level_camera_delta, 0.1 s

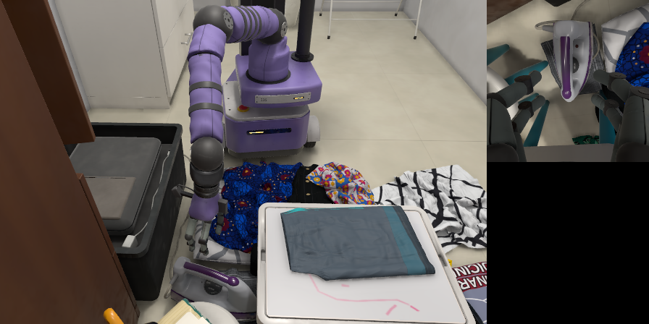R -107 747 572, -8 98 -15, 33 17 93, 64, tips 19 -40 147, 18 40 146, -18 40 146, -18 -40 146. Camera 1005, -1 65 76, 100 1 0

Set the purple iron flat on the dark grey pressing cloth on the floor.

R501499502500500500501t500500500i500500500m500501500
